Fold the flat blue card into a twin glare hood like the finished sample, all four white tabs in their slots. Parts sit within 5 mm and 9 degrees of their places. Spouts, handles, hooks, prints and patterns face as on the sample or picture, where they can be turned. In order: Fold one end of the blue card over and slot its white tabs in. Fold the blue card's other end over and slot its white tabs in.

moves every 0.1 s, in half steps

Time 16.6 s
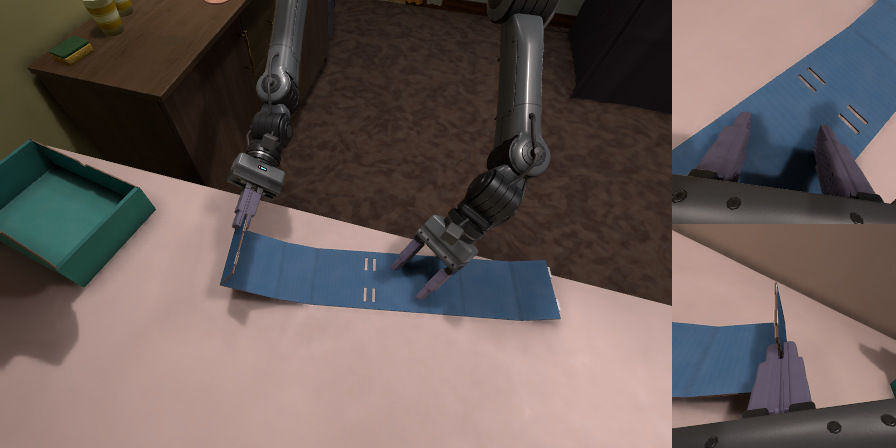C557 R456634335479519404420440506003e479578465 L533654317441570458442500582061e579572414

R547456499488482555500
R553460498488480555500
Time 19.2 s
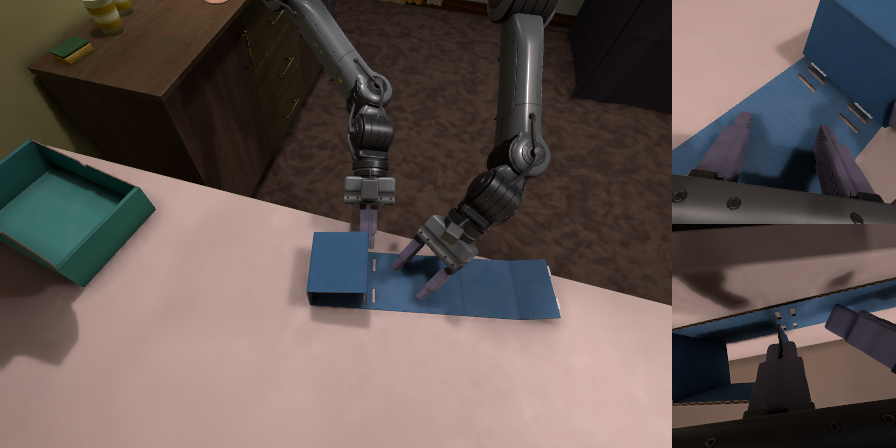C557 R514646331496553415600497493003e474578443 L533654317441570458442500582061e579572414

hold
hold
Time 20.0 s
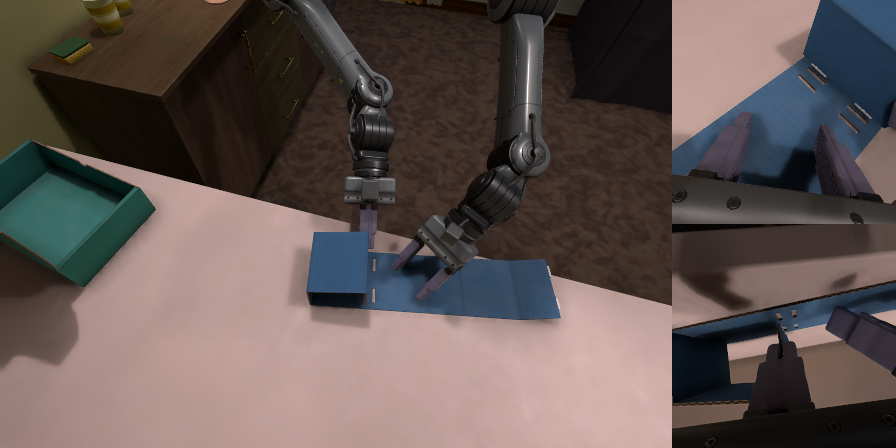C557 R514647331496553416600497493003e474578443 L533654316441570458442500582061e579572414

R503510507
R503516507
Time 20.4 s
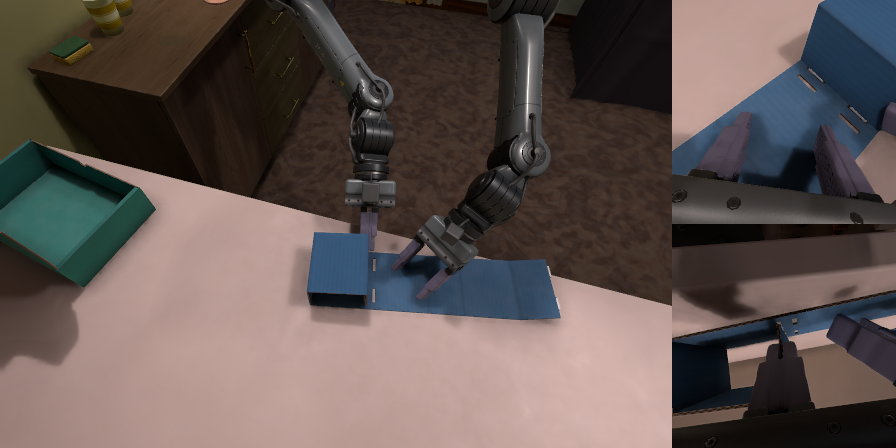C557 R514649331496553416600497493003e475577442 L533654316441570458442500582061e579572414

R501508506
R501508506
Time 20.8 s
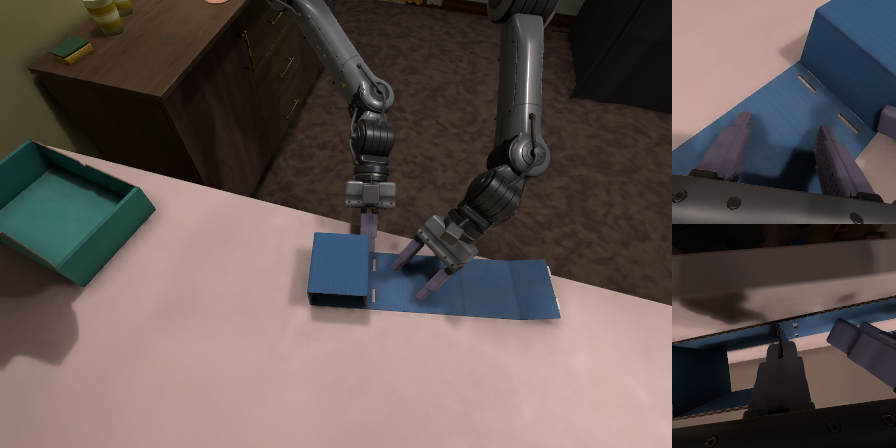C557 R514650331495553416600497493003e476577441 L533654316441570458442500582061e579572414

R499512506
hold
hold
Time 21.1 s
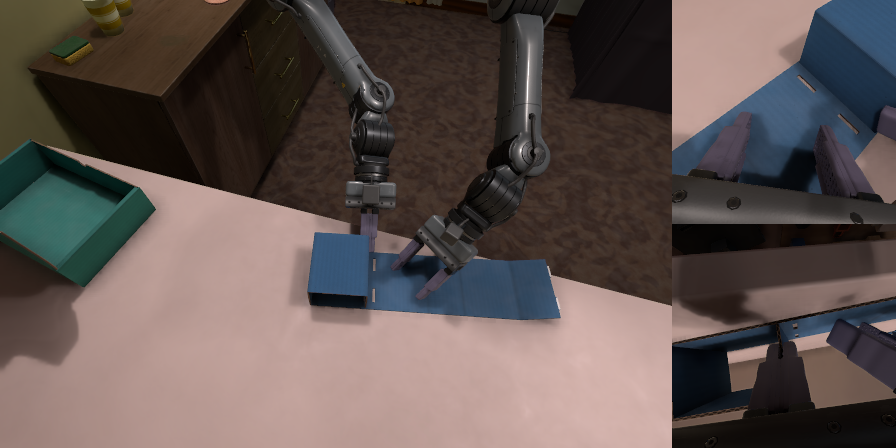C557 R514650331495553416600497493003e476577441 L533654316441569458442500582061e579572414

R499510510502500498519
R499508510
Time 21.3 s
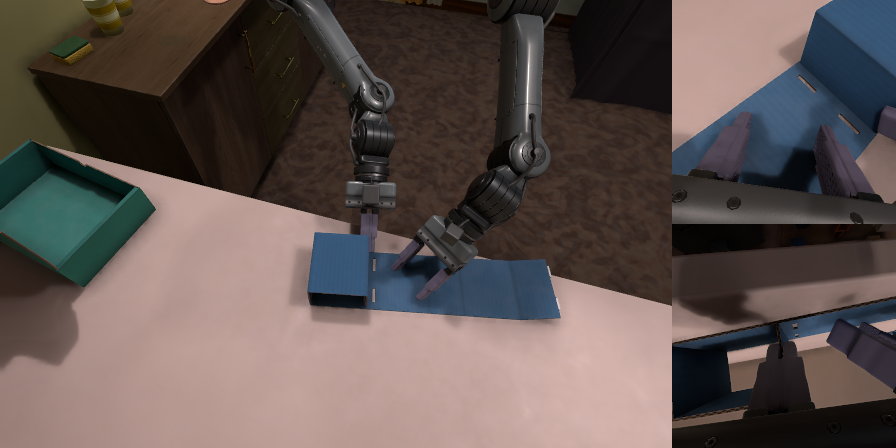C557 R514650331495553416600497493003e476577442 L533654316441569458442500582061e579572414

R500508512
hold
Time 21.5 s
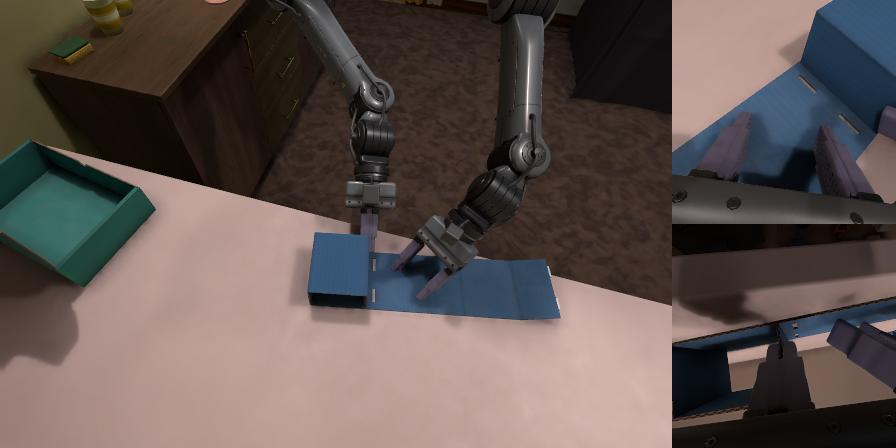C557 R514650331495554416600497493004e476577442 L533654316441570458442500582061e579572414

R499508518
R499502520502500498500 L502520516504498499500
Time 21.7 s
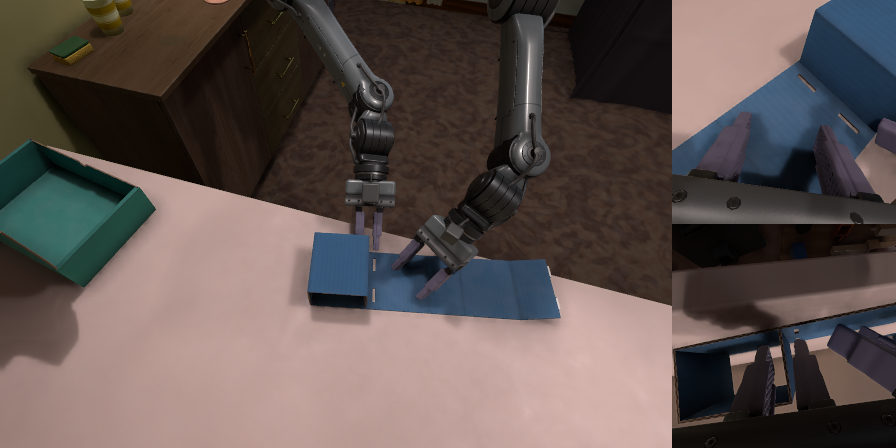C557 R514651333495554416600497493022e476577442 L533654317441569458442500582061e579572414

R500494530502498500500 L510500518502494498500
R500488544502494500500e463508535 L519476523501486496503
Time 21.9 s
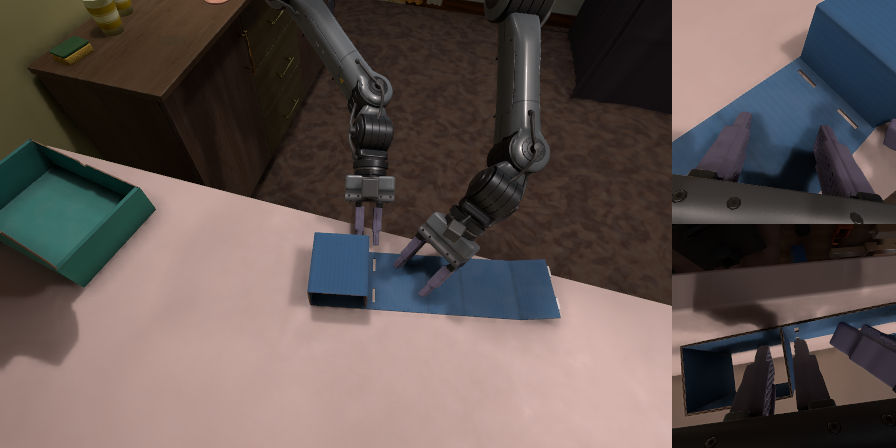C557 R515650336496555417600497494022e474578445 L535653319443570457440500580061e579573417

R493468548504480501500 L540456528496472497500e489530604
R483440532508466503500 L564450533494458497506e486526627
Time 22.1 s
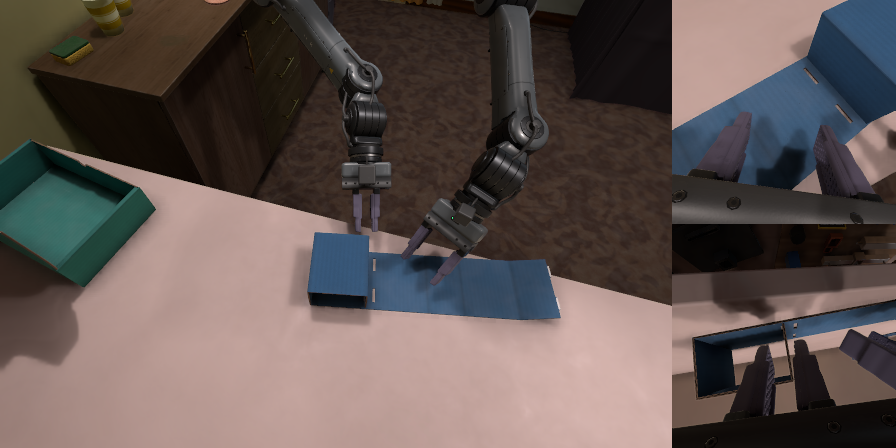C557 R513645341504557418600498503022e466579450 L540648322450570449430502572062e577576428

R478430511509460505500 L575458541492452497500e479514630
R479436491507458505538 L579470544490450499503e475502618
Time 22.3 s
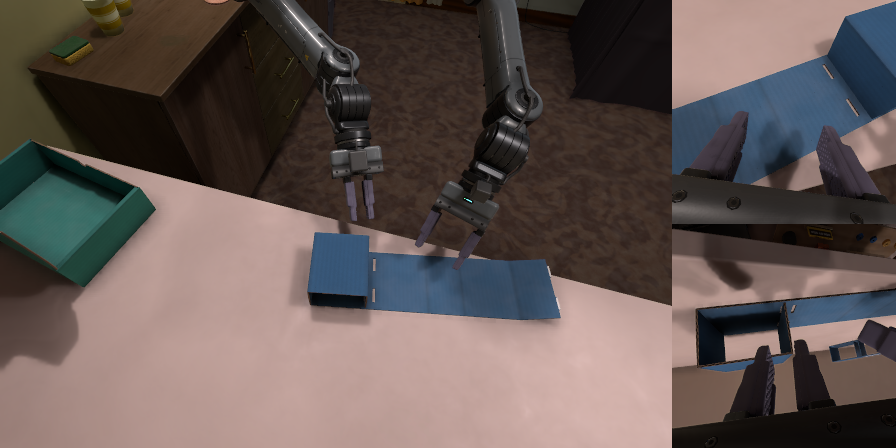C557 R511638342515560421598500518022e454578453 L548644327461569439419505558070e575578442

R478450469507456505500 L587478539490448499500e483496601
R474464456509456505500 L596482536492448497503e498494587
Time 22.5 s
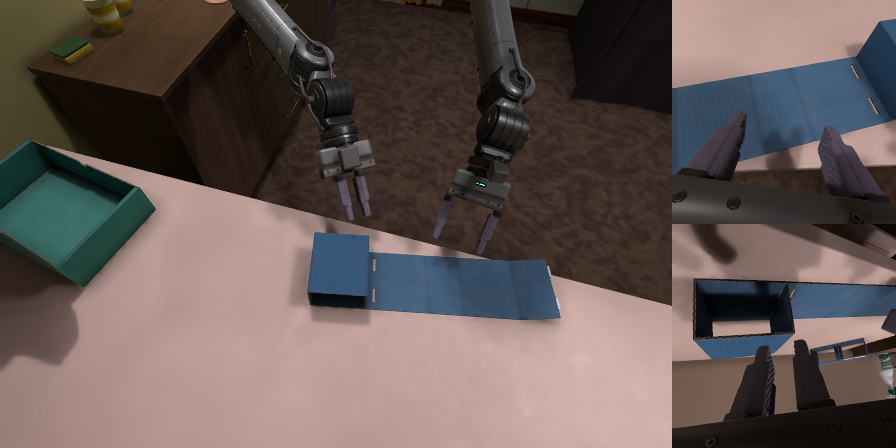C557 R509633339526563426594501534027e444576450 L558642331474567430409507541073e573578453

R472476445509458505500 L607488530492452497500e505494565
R473488437510458503500 L620494521492454497500e512496544
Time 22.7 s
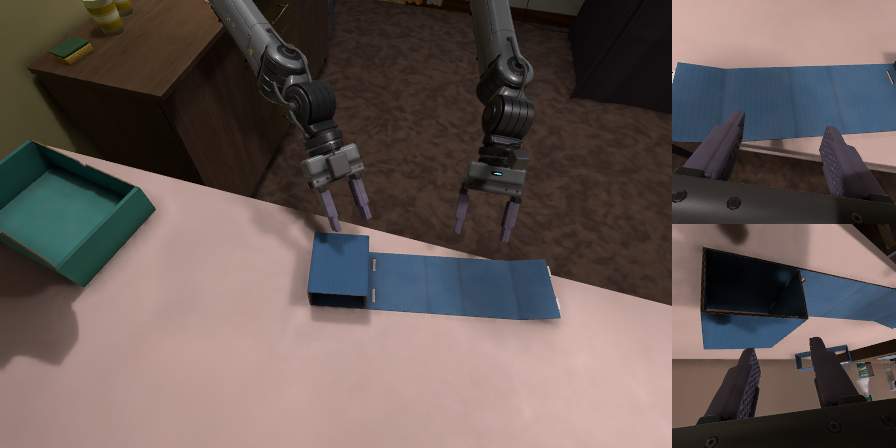C557 R506631333535566433588502548056e437573444 L570641334487565425403508524073e574577460

R472500431510456503500 L625502504492464497500e522502517
R470508431510458503500 L619508489494474497500e529506492
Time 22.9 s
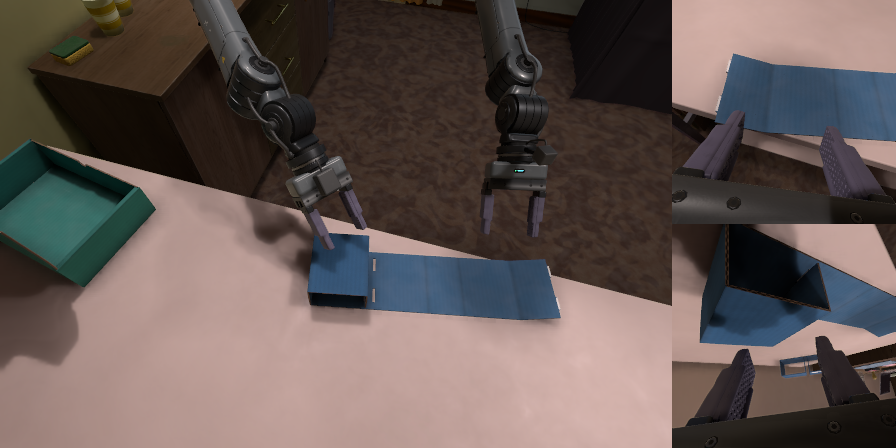C557 R503631326544568442578501562060e435570434 L583641335498564423401510511073e576577463

R478516444508468503500 L594510481498486500500e522506477
R487520464506478503500 L565512481500494500500e502504472
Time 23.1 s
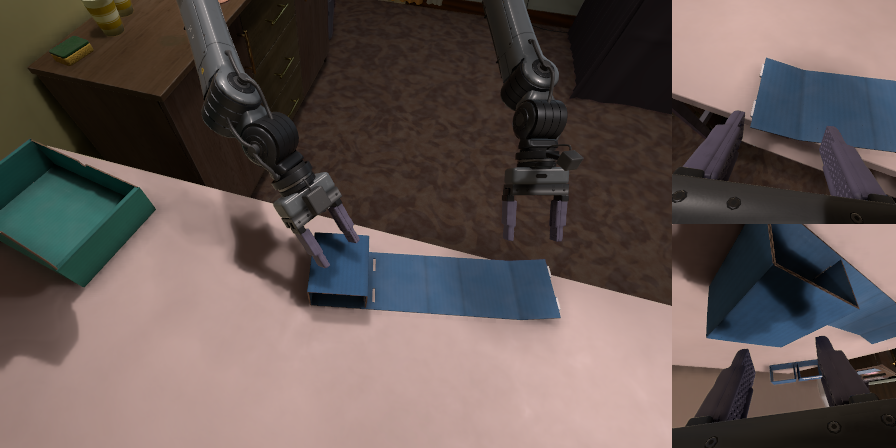C557 R501633320550570449571501570060e435566424 L593642332501563422401510507073e579578460

R492518485504488501500 L534510491e493502479
R495506495 L508504499
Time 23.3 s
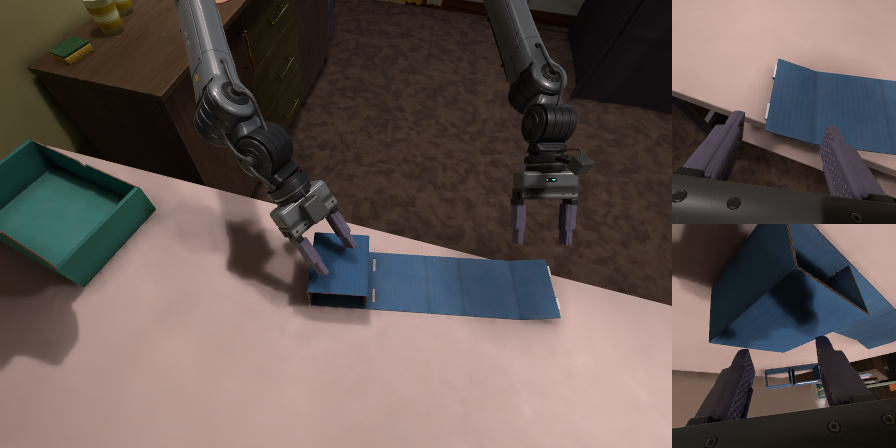C557 R500634319551571451569500573060e436565420 L595643331501563422401510507073e578578458

hold
hold
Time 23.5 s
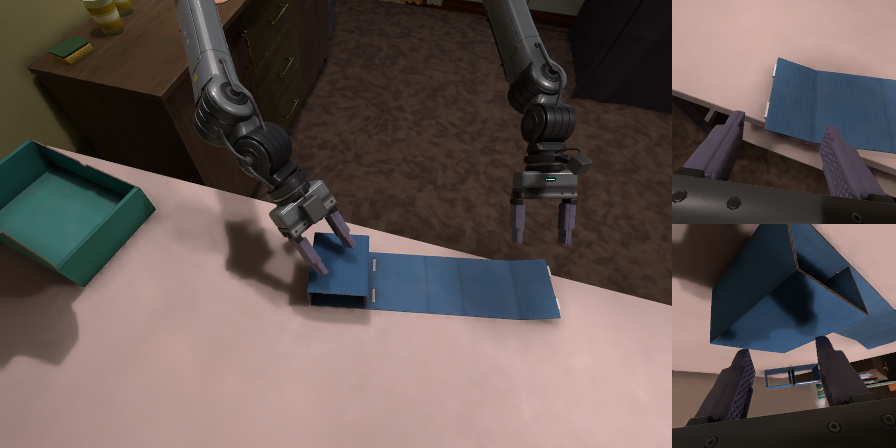C557 R500634319551571452569500573060e436565420 L595643332501563423401510507073e578578458

hold
hold
R500498498
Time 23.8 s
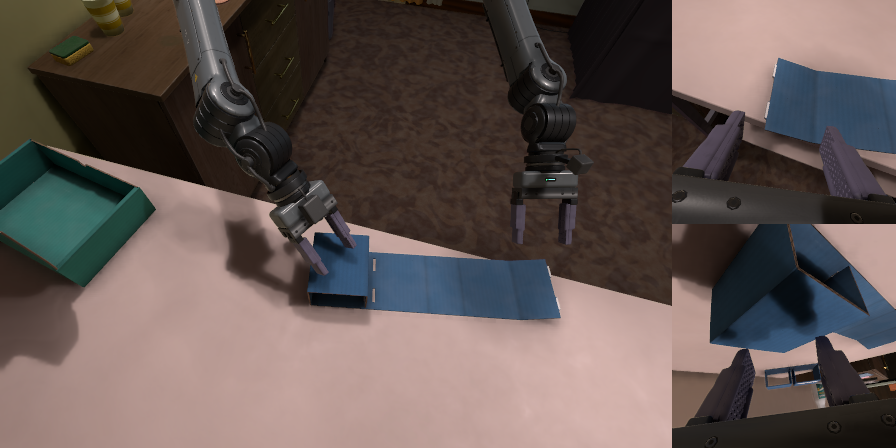C557 R500634319551571451569500572060e436565420 L595643332501563423401510507073e578578458

R501498496
R501498496
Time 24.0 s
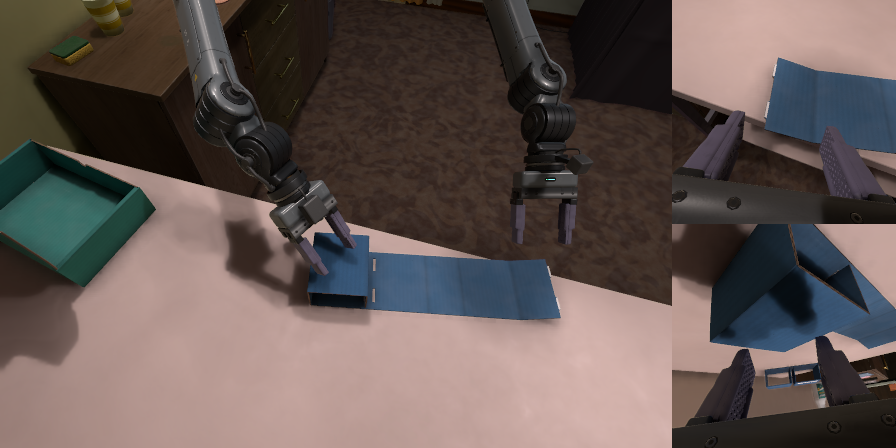C557 R500634318551571451569500572060e436565419 L595643332501563423401510507073e578578458

hold
hold
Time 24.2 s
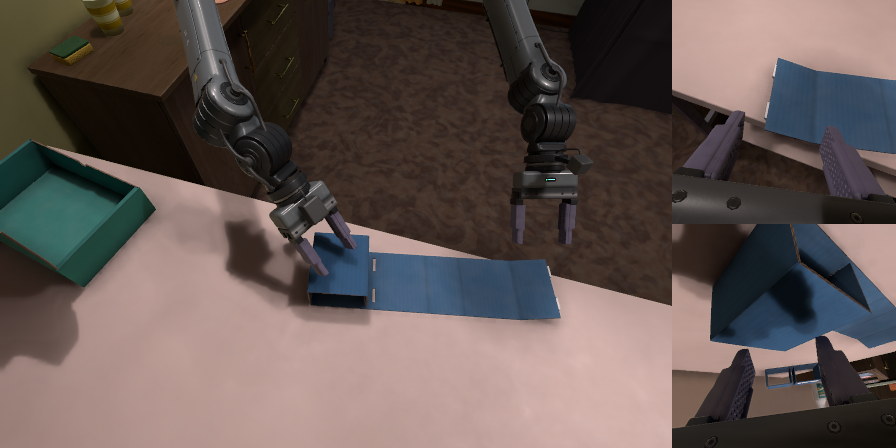C557 R500634318551571451569500572060e436565419 L595643332501563423401510507073e578578458

R500506502 L499512494499500504500
R499512504 L496524487501500508500
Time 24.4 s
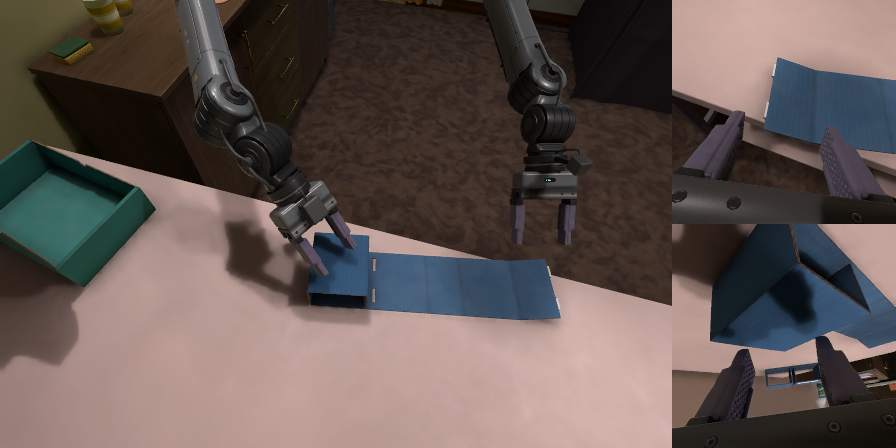C557 R500634318551571451569500572060e436565419 L595644331500563422401509507073e578578457

R499516504500502500500 L495536479504500513500e492502458
R499518506 L495546477506500515500e490502446
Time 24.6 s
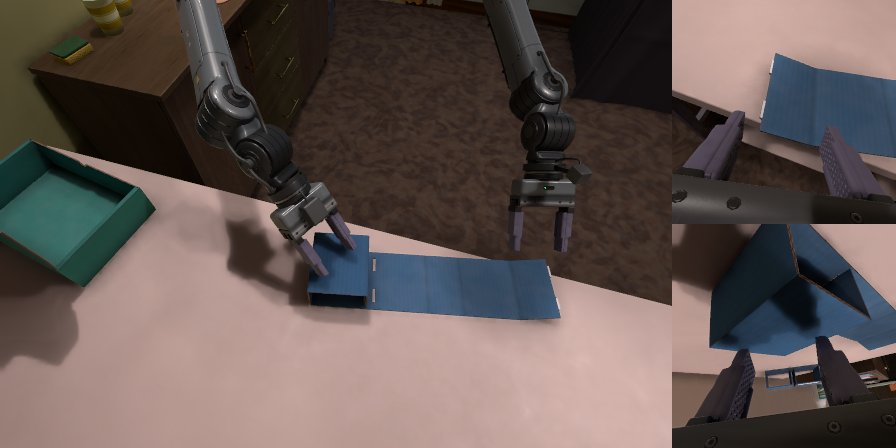C557 R500636319551571451569500572060e437565420 L595648329498564423400504507073e578578453

R495524509 L493540479504502513500e501502454
R492526511 L494528487503500508500e499500465
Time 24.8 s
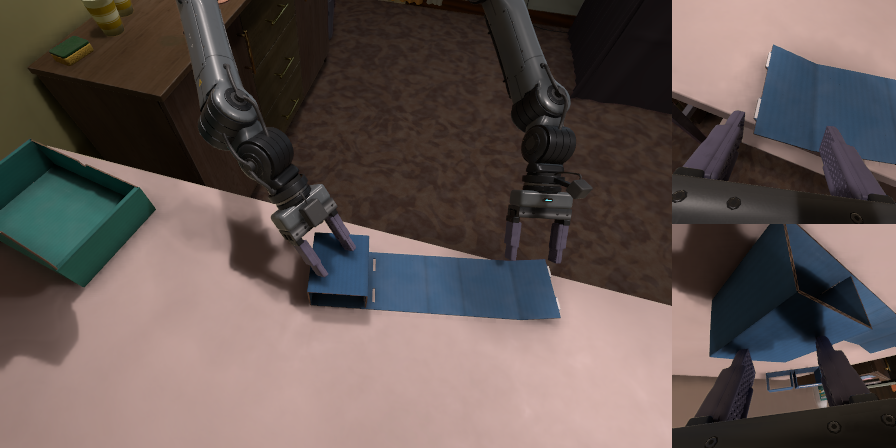C557 R500638319551570451570500572059e437566420 L594652326494565424400499507073e577579447

R494522511 L489512494499500504500e490498484
R494522513 L477498503496500499500
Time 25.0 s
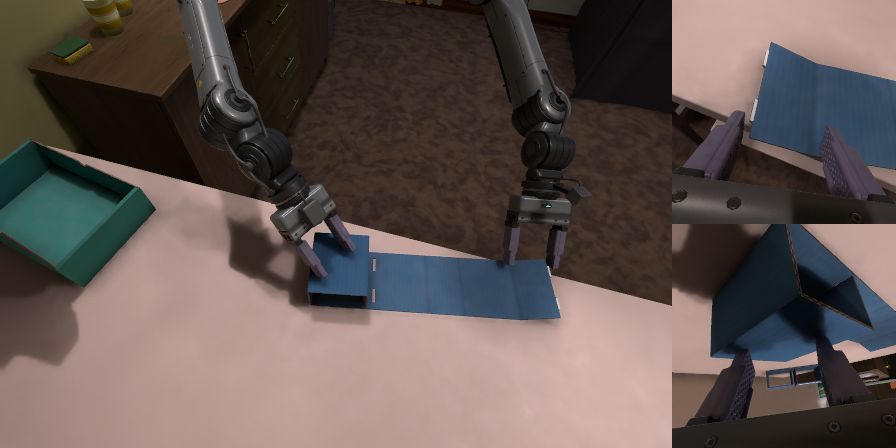C557 R499638319552569450570500572060e437566421 L593654325493565424400497507073e576578445

L477478507488500496500
L473462508483500493500e487498536
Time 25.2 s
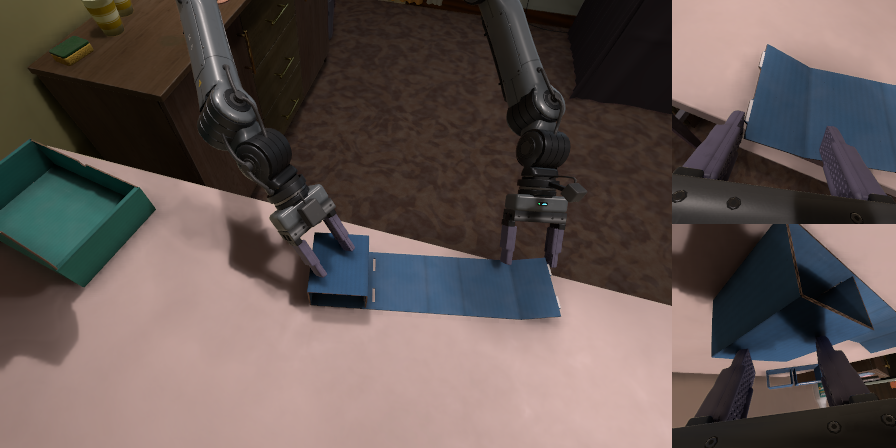C557 R499638319552569450570500572060e436566421 L591651325494562421400499507074e574578447

L463458507479502491500e496500542
L456462508477502491500e500500540
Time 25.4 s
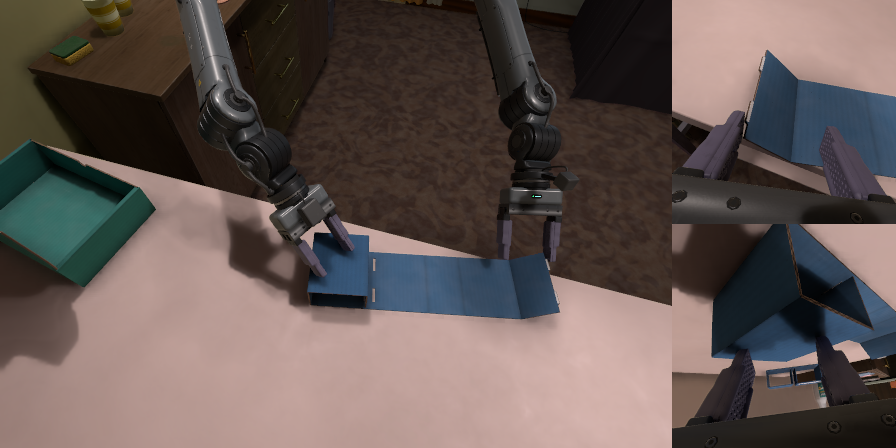C557 R499638319552569450570500572060e436566421 L588647325496556417400503507073e574578452

L450470507477502491500e503498533
L444480508477502493500e502498525
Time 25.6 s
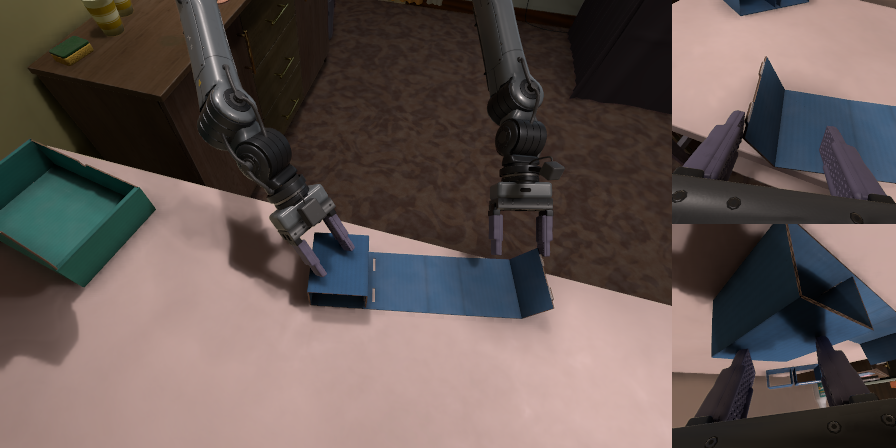C557 R499638320552569450570500572060e436566421 L583643326498548412401508507073e574578455

L442490510481502493500e494498515
L448502509487502494460e495500505
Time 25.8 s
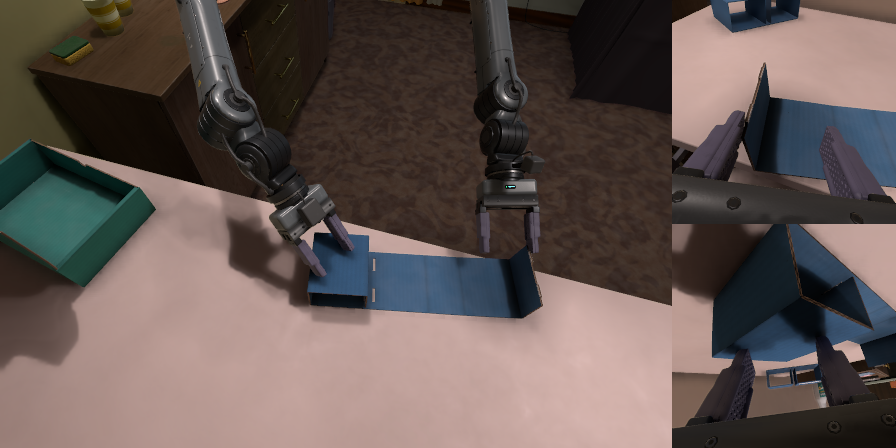C557 R499638319552569450570500572060e436566421 L577642326498541409401511507073e573578457

L485534508492502497460e514504488
L525558506498502500460e530506472
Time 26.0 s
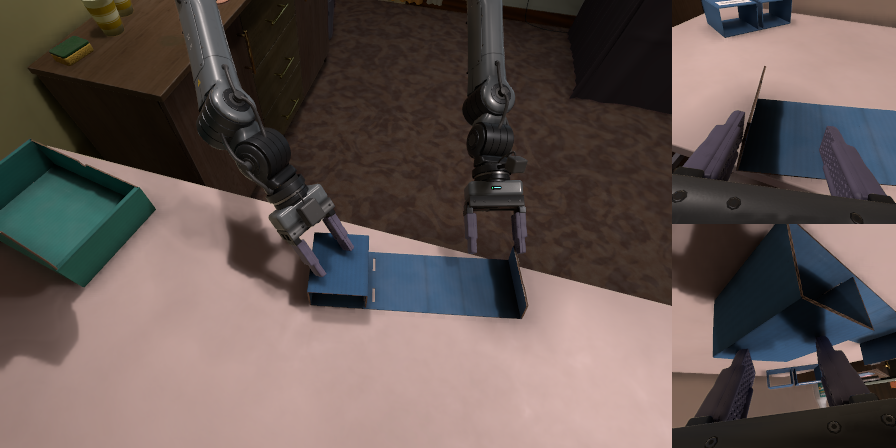C557 R499638320552569450570500572060e436566421 L574645326498538408401513507073e574578456

L542544502
L538516500
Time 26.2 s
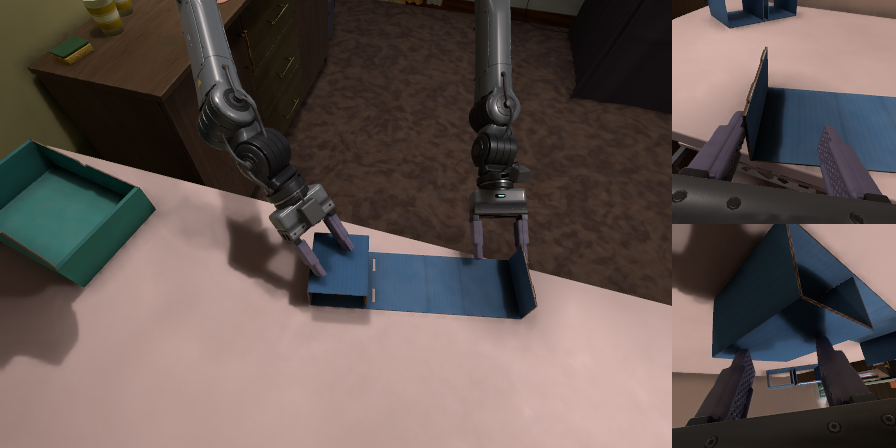C557 R499638319552569450570500572060e436566421 L579650326498538408401512507062e578578453

L532504501502500500460e501500494
L526502502500500500460
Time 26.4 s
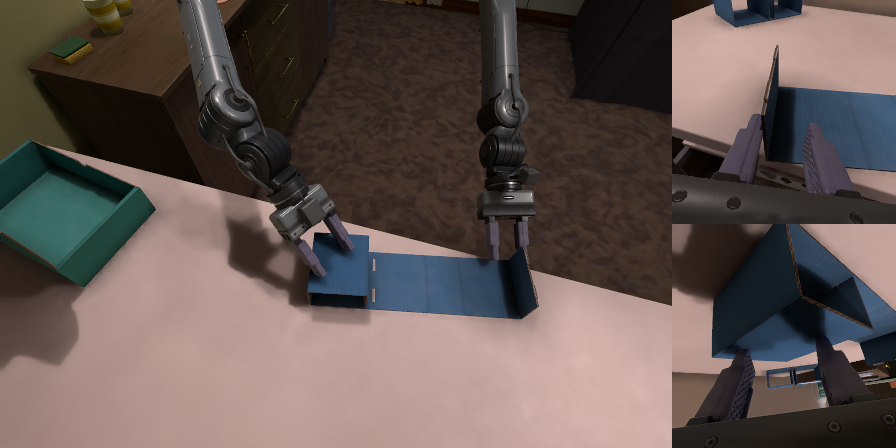C557 R499638320552569450570500572060e436566421 L583650326498538408401512507034e579579452

L514502502500500500467
hold
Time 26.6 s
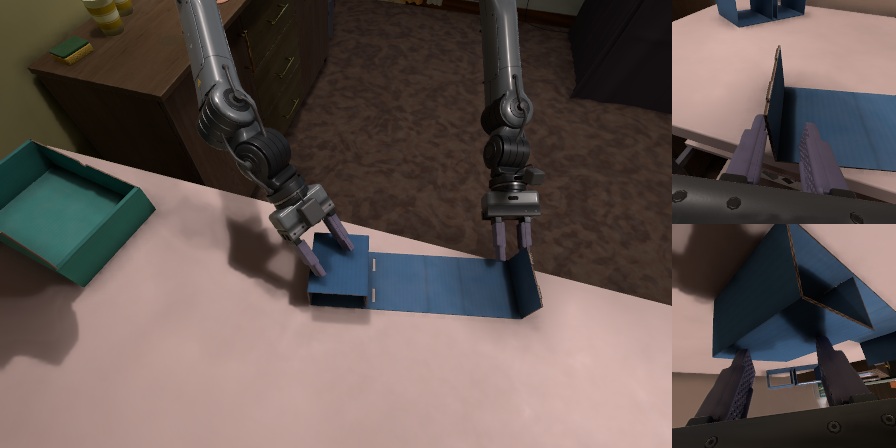C557 R499638319552569450570500572060e436566421 L584650326498538408401512507033e579579451

L502500502
hold
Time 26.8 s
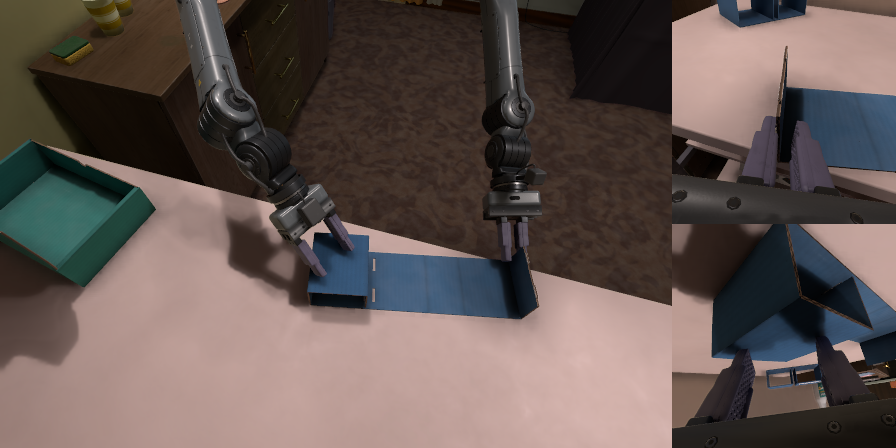C557 R499638320552569450570500572060e436566421 L585650326498538408401512507011e579579451

hold
hold
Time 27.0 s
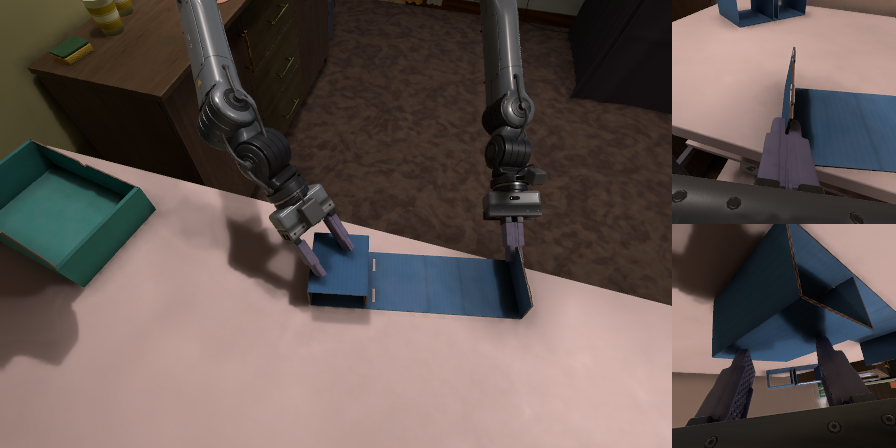C557 R499638319552569450570500572060e436566421 L585650326498538408401512507002e579579451

hold
R498524512 L495484503494500487500
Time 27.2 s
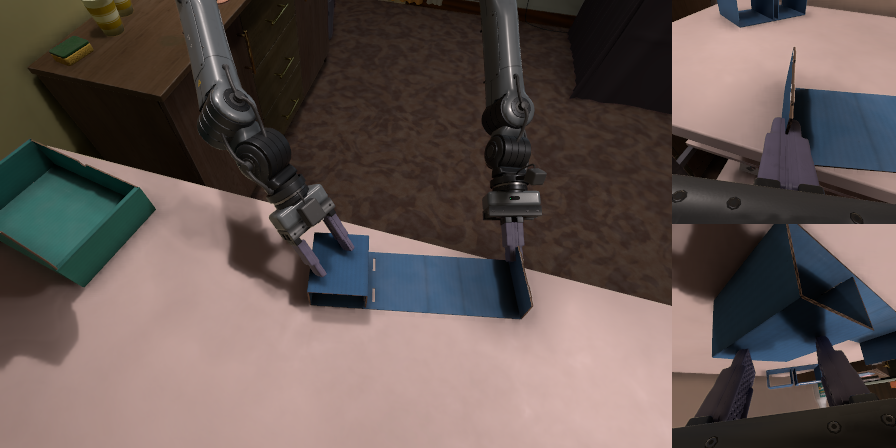C557 R499638319552569450570500572060e436566421 L584650326499538408401513507002e579579451

L491468505488502472508
R496526514 L485458504483504467500
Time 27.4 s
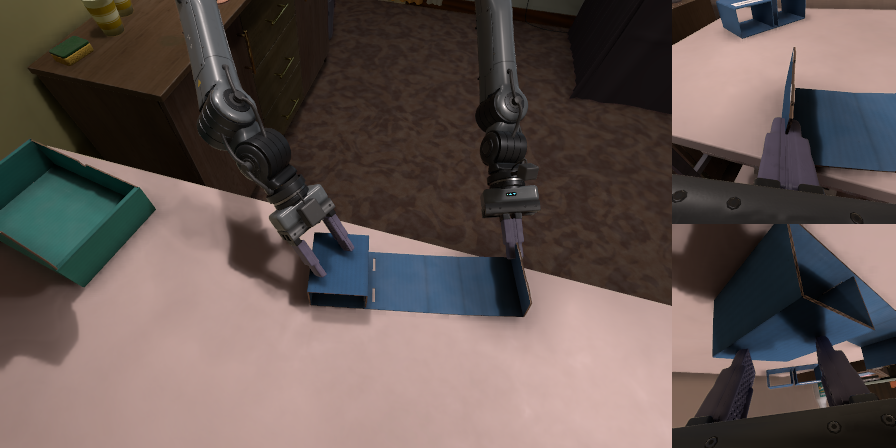C557 R499638319552569449570501572060e436566421 L583646326503537407404526507002e577578454

L481454503477506464500
L475450504472510460500
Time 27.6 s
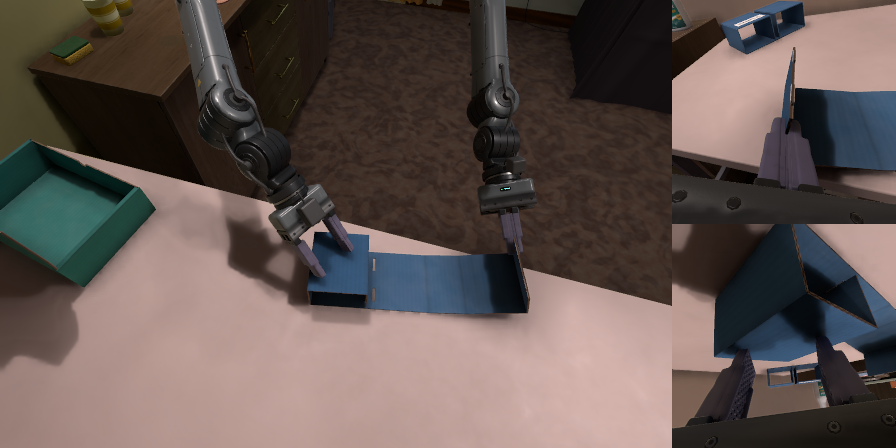C557 R499638319551569449570501572060e436566421 L581641326507531405408540506003e575578456

L469446504468516457500
L467452507472516454508
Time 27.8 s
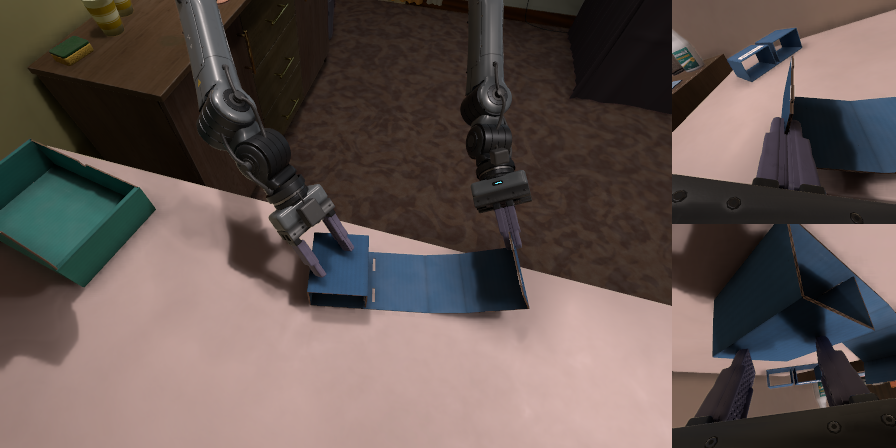C557 R499638319552569449570500572060e436566421 L578635326507521402417556506003e575578457

L458452508475516452500
L452456507479516448500
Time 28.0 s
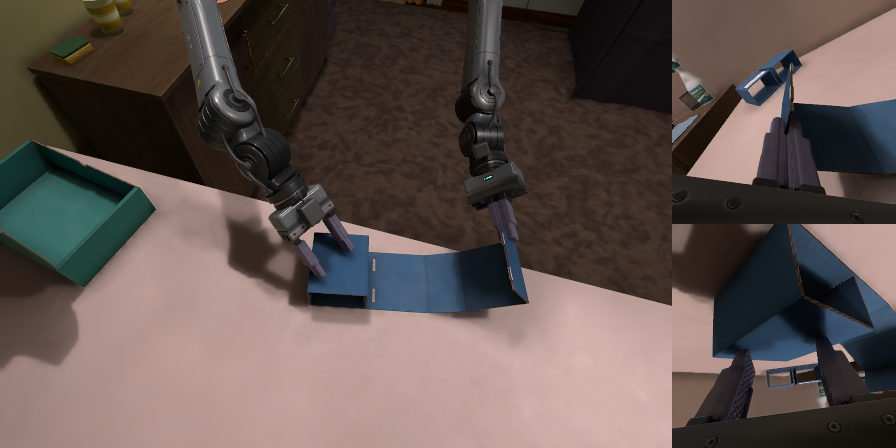C557 R499638319552569449570500572060e436566421 L573630326505512401430571505003e576578459

L446460508481518447500
L442466510482520445500e536504501
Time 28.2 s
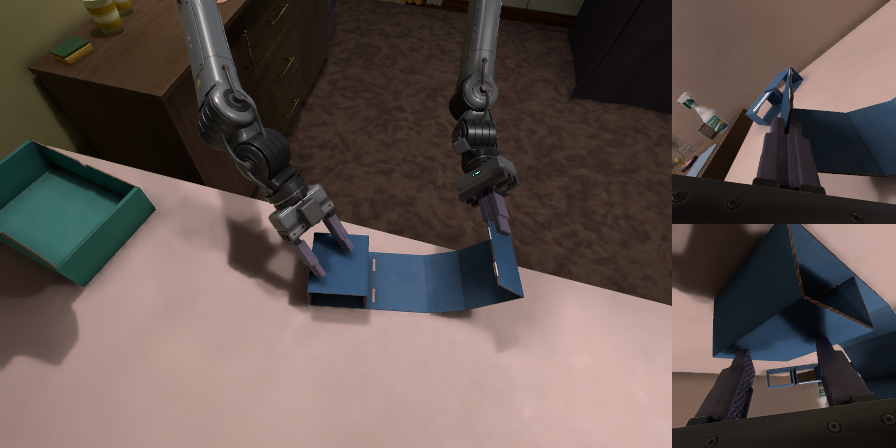C557 R499638319552569449570500572060e436566421 L567626327501505400446584504003e578578460

L438470509484522443500
L436476509486524443500
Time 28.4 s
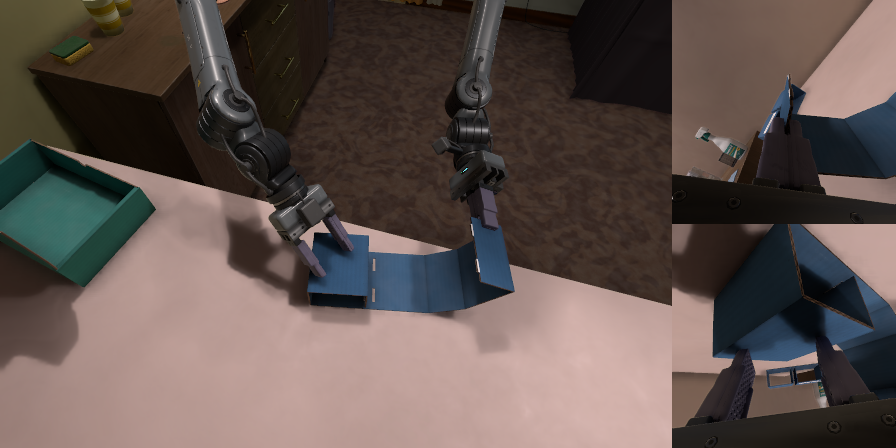C557 R499638319552569449570500572060e436566421 L561622327494500400466594502003e581578459

L432484510488526442500
L430492510490526440500
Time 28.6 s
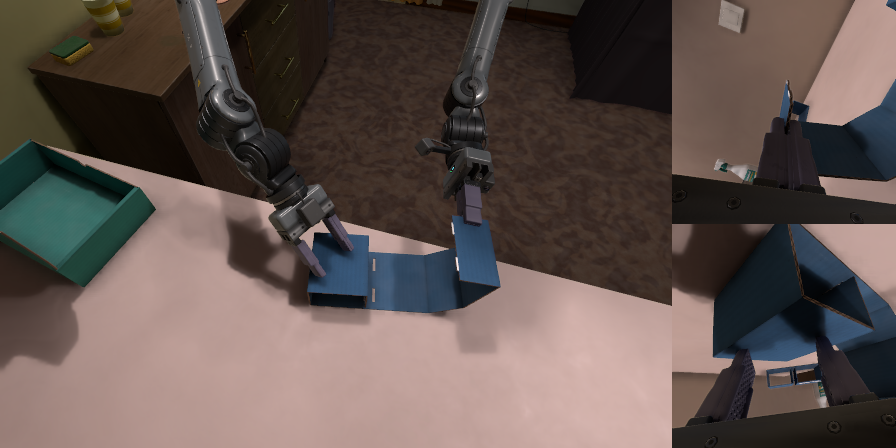C557 R499638319552569449570500572060e436566421 L553621328485499401488599501003e585579459

L432498510495526439500
L432506510497526439500
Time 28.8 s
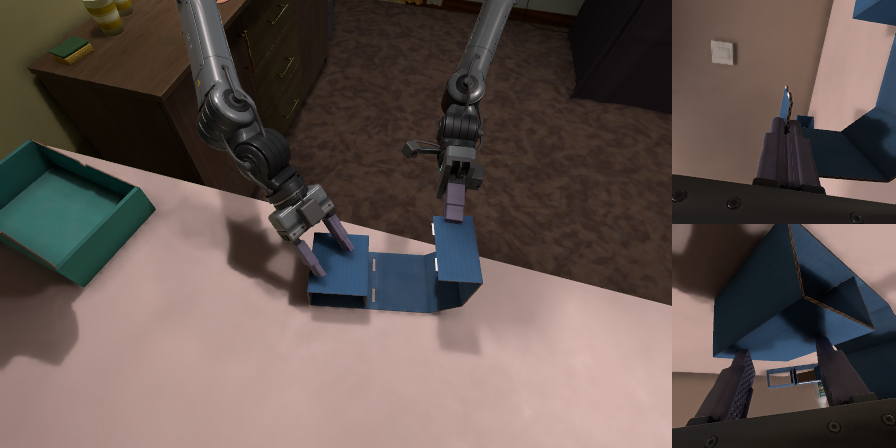C557 R499638319552569449570500572060e436566421 L546621328477502403512599499003e589579457

L434514509499524439500
L438522509503524440500
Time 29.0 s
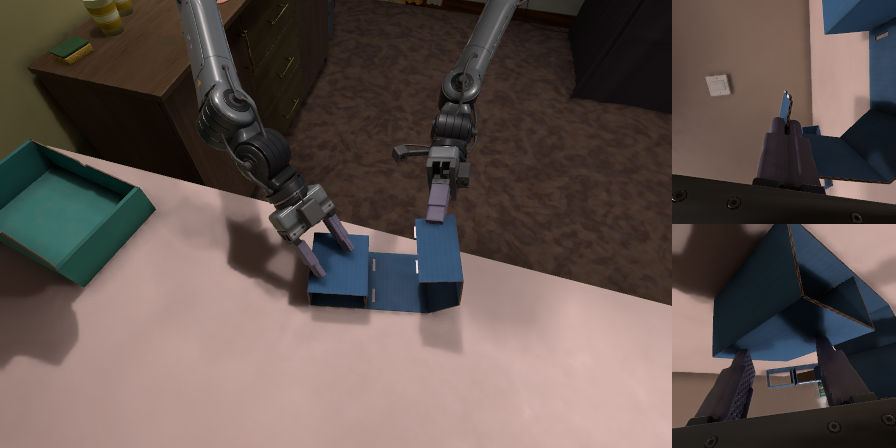C557 R499638319552569449570500572060e436566421 L538622329471508405534594498003e591579455

L440526510507524440500
L446532508508522443500e519500466
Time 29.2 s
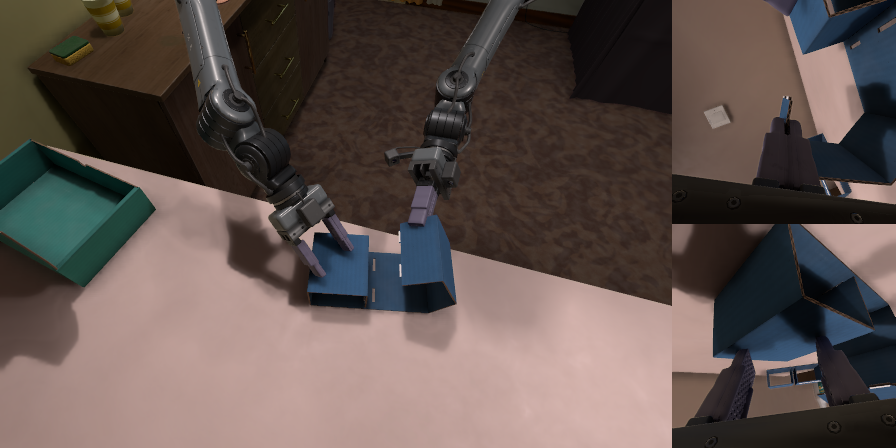C557 R499638319552569449570500572060e436566421 L532625329466517407554584496003e593579452

L452536509510520443500
L458540508512518445500
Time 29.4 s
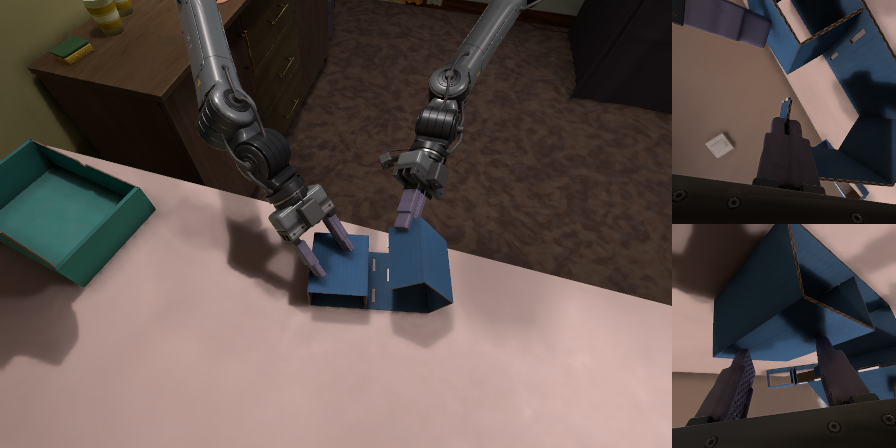C557 R499638319552569449570500572060e436566421 L527629330466528410570571495003e594579448

L465542507512514447500
L471544508513512449500
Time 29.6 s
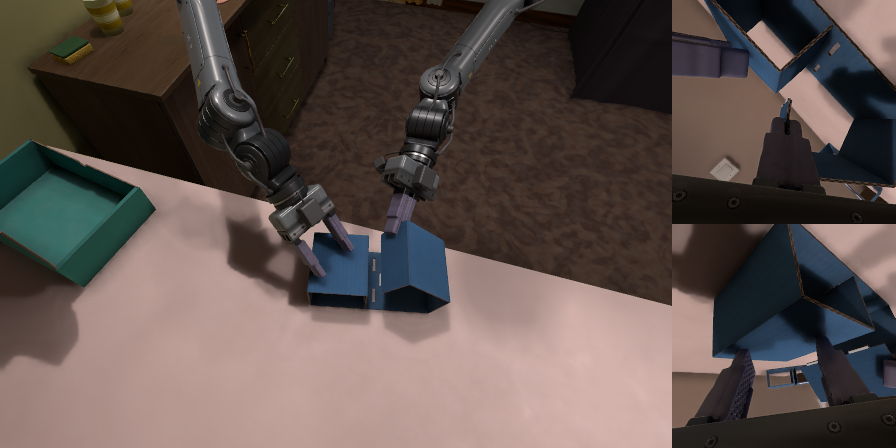C557 R499638319552569449570500572060e436566421 L523634330468538413583556494003e592579445

L475542506513510451500
L481540505511508455500
